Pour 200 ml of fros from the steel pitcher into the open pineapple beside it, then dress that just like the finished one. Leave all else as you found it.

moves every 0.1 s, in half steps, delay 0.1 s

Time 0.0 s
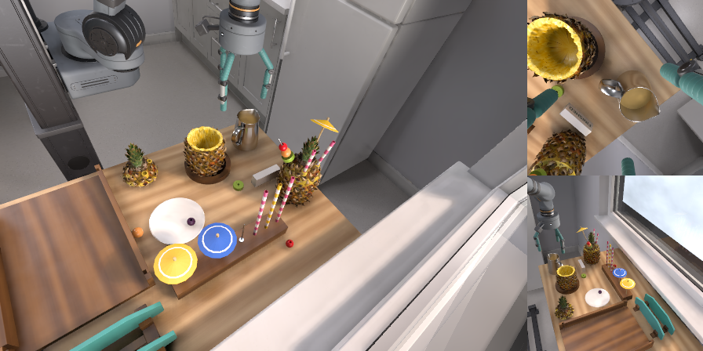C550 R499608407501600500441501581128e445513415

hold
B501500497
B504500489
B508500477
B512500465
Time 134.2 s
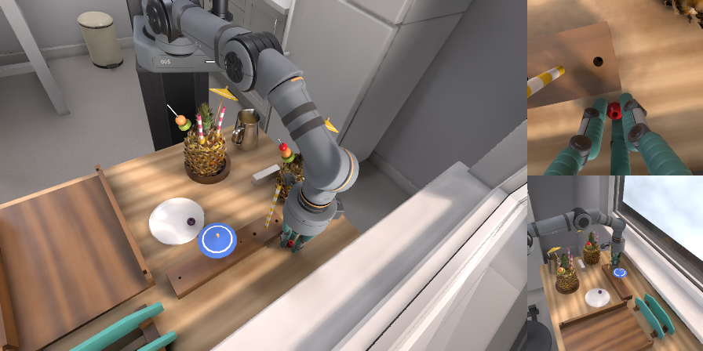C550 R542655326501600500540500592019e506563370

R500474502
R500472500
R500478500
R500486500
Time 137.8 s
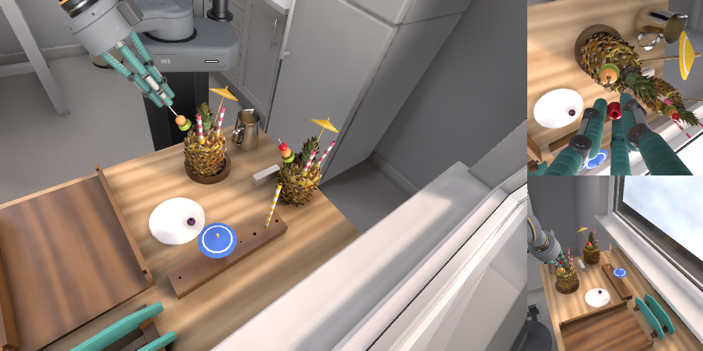C550 R457597381555583499535478591019e415500429

R496502502
hold
hold
hold
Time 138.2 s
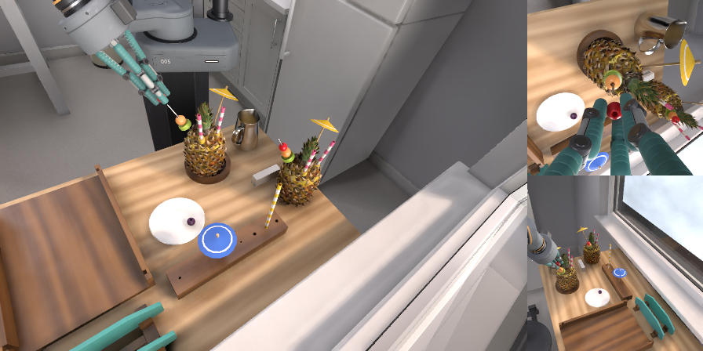C550 R456597382555584500534478592019e415500428

hold
R500502502
R498504504
R499508510
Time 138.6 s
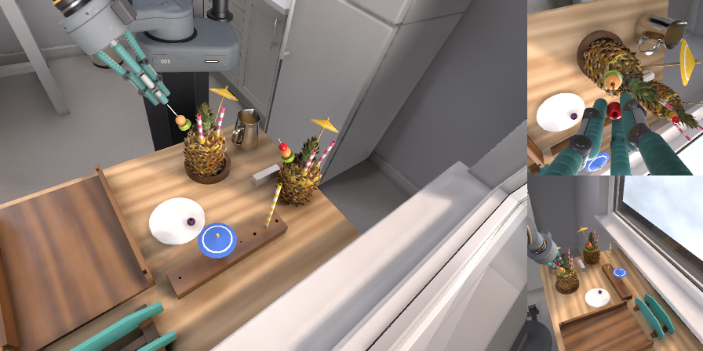C550 R456598382555584500534478591019e415500428

R499512512
R499512512
R503512508
R506514502
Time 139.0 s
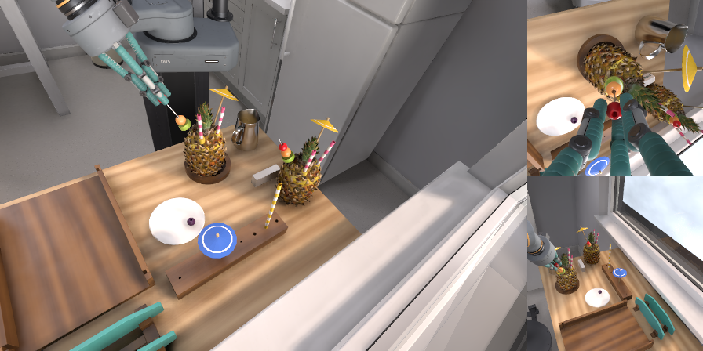C550 R456600384555584500534478591019e414500429

R510516497e495504484
R514518497e495506484
R514522501e501506482
R516526501e504508480
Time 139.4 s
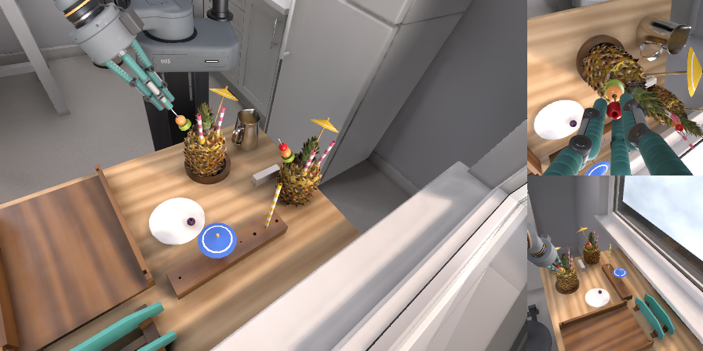C550 R459604384555584500534478592019e414501425

R518528501e504510480
R514522501e505508486
R508514501e503506490
hold
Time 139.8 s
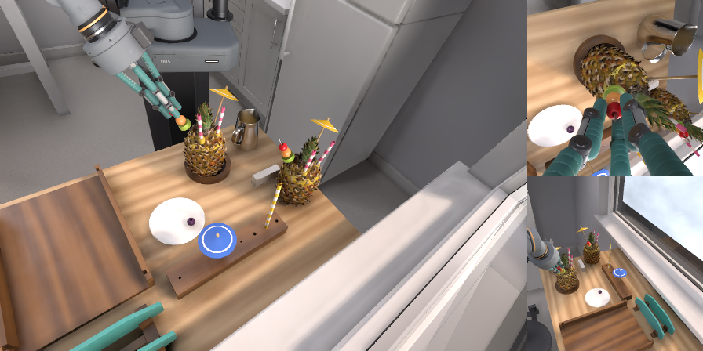C550 R462609384555584500533478592019e415502421

hold
hold
hold
R500500500500500500508
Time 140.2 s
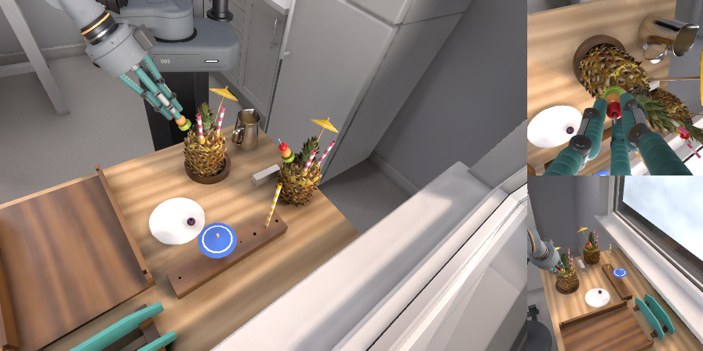C550 R462610384555584500534478592019e415503421

hold
hold
hold
hold
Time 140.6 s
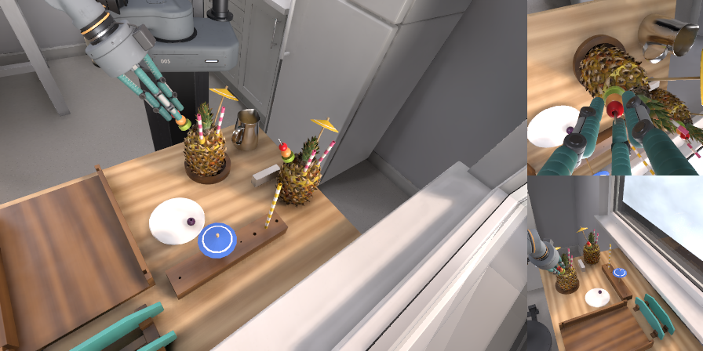C550 R462610384555584500534478592027e415503421

hold
R496492500
R490482499
R480468500
